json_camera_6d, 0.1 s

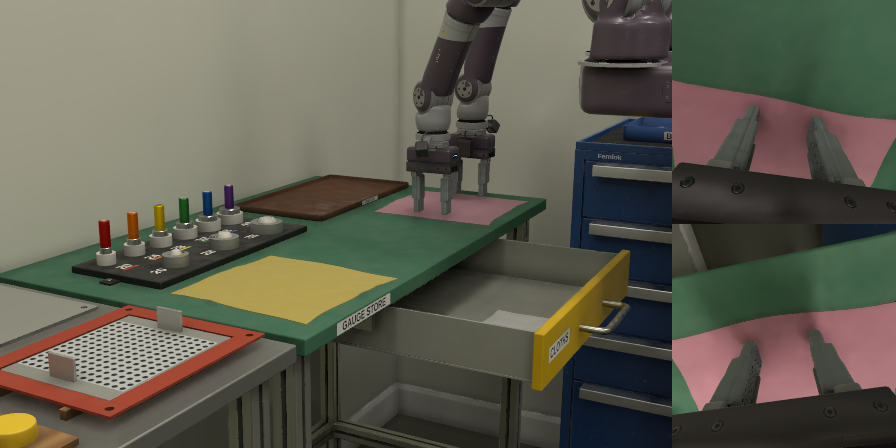R 297 -77 2018, 1 97 24, 86 11 -49, 50. L 196 -35 1848, 2 97 23, -86 -10 49, 50. Base. Camera 1262, -1 -97 -23
{"right": {"position": [0.297, -0.077, 2.018], "rotation": [0.503, -0.207, 0.839, 0.865, 0.114, -0.489], "gripper": 0.050}, "left": {"position": [0.196, -0.035, 1.848], "rotation": [-0.504, 0.209, -0.838, -0.864, -0.101, 0.494], "gripper": 0.050}, "base": [0.000, 0.000, 0.000]}

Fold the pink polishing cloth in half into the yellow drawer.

{"right": {"position": [0.297, -0.078, 2.018], "rotation": [0.503, -0.207, 0.839, 0.864, 0.115, -0.490], "gripper": 0.050}, "left": {"position": [0.196, -0.034, 1.847], "rotation": [-0.504, 0.209, -0.838, -0.864, -0.101, 0.494], "gripper": 0.050}, "base": [0.000, 0.000, 0.000]}
